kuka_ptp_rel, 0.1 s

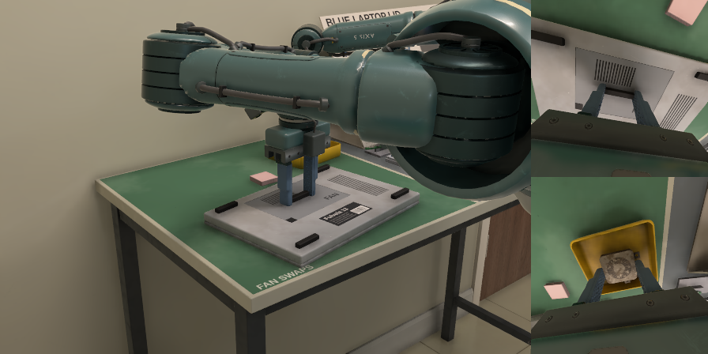R joints 89 24 -97 61 -87 83 -141, 593 -180 36, 1 0 -100, -5 -100 0, 54. L joints 91 20 -100 98 90 -80 78, 428 29 33, 1 0 -100, 0 -100 0, 48. Torso joints 364. Base. Camera -198 721 425, 66 -65 -36, -71 -71 -2

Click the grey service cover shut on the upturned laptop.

R: PTP_REL {A1 -0.38, A2 -0.02, A3 -0.09, A4 -0.01, A5 -0.20, A6 -0.42, A7 0.04}
R: GRIP(49.6)
L: PTP_REL {A1 0.32, A2 0.11, A3 0.28, A4 0.26, A5 0.27, A6 -0.34, A7 0.10}
L: GRIP(38.5)
